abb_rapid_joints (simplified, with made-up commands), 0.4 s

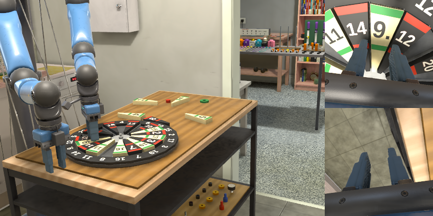R joints 29 39 62 0 -101 -18, 581 -498 72, 0 0 -100, 20 98 0, 33. L joints -47 48 44 0 -91 101, 499 -232 65, 0 0 -100, -81 59 0, 39. Torso joints 750. Base. Camera 1438 -1265 569, -50 81 -29, 86 51 -5
T_ROB_R: MoveAbsJ [29.4,38.8,61.8,-0.1,-100.7,-17.6], v10, fine, tool0;
T_ROB_R: g_MoveTo 32.5;
T_ROB_L: MoveAbsJ [-47.0,47.8,43.6,-0.2,-91.3,100.7], v10, fine, tool0;
T_ROB_L: g_MoveTo 39.3;
Set_torso [749.9];
Set_base [0.0,0.0,0.0];

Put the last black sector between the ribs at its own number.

T_ROB_R: MoveAbsJ [23.4,33.9,70.5,-0.1,-104.4,-11.7], v200, fine, tool0;
T_ROB_R: g_MoveTo 24.4;
T_ROB_L: MoveAbsJ [-44.9,38.7,61.6,-0.2,-100.2,94.2], v200, fine, tool0;
T_ROB_L: g_MoveTo 43.3;
